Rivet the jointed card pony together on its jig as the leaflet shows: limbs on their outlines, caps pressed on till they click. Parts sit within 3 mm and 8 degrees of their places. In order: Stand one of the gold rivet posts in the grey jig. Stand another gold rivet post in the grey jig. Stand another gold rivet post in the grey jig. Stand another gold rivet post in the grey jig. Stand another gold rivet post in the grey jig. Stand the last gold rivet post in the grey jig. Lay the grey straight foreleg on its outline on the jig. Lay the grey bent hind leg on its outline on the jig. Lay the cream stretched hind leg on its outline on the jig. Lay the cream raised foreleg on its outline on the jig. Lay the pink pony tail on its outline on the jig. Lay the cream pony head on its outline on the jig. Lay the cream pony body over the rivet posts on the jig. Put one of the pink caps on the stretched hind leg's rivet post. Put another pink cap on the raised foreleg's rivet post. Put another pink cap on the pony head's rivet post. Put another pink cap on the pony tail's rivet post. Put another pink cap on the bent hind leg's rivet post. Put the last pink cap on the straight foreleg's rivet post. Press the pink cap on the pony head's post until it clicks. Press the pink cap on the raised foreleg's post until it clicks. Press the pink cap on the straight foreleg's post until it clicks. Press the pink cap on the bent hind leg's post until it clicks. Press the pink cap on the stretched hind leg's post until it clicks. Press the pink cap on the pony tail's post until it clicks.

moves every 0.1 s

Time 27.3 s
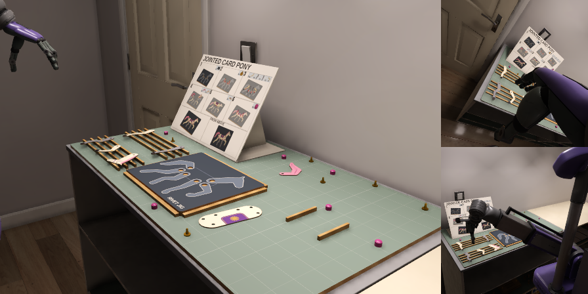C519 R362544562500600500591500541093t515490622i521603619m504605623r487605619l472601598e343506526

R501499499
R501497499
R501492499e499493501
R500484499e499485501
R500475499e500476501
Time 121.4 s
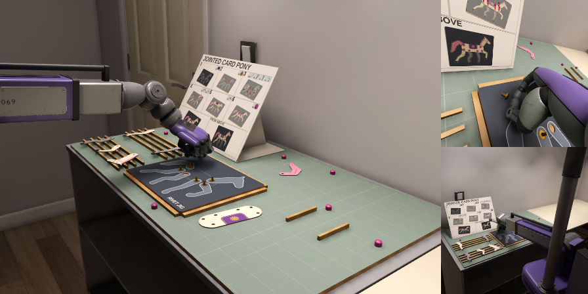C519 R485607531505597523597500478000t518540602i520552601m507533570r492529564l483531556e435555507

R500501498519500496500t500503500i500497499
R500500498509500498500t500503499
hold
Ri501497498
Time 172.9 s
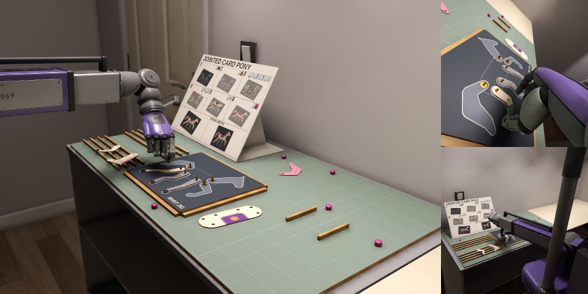C519 R463601514501600493546493411010t518527604i517569605m507536587r492532578l482532570e430551522

R461494536501478500500
R456497542502475500500
R455499544502473500500
R454500545502472501500
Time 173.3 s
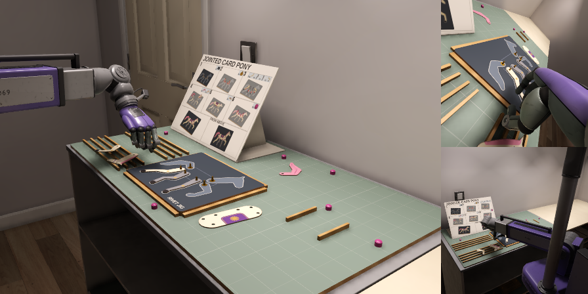C519 R446600530503600495572494430010t518527604i517569605m507536587r492532578l482532570e411549527

R454500545501472501500
R454499545502472501500
R455499544502473501500i500499500
R457500542502474502500
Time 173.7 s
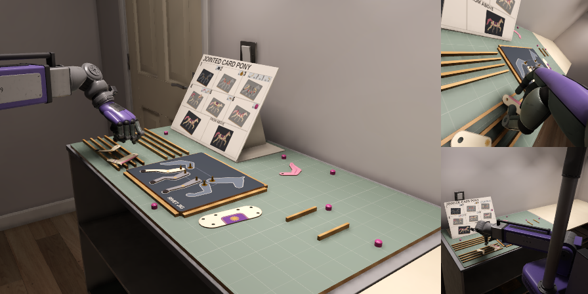C519 R429600547504600497591495460010t518527604i517568605m507536587r492532578l482532570e392549532

R460501539501477502500
R468502531501481501500
R476501522501486501500
R487501512502492501500
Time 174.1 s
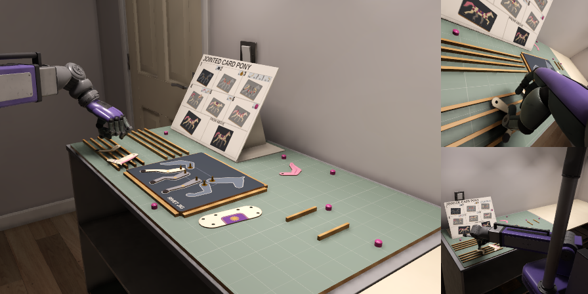C519 R418601558503600498598496482010t518527604i517568605m507536587r492532578l482532570e381549536

hold
R499500500501499500500
R500499499
hold
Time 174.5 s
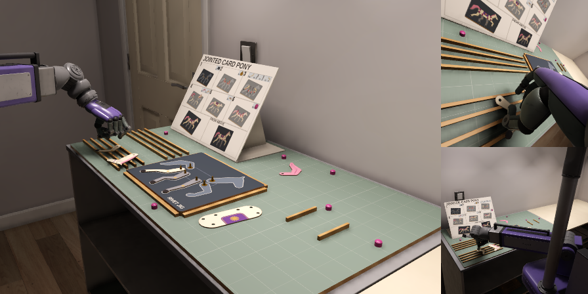C519 R417601559503600500599497483010t518527604i517568605m507536587r492532578l482532570e379549536

R501503499
R501510499
R501516499
R500517499
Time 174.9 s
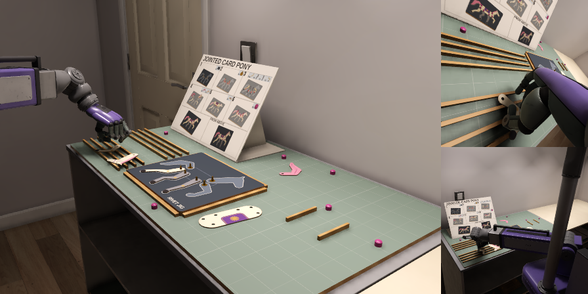C519 R417605559503600500599497483010t518527604i517568605m507536587r492532578l482532570e380552536

R500515499
R500511499
R500507499
R500503499
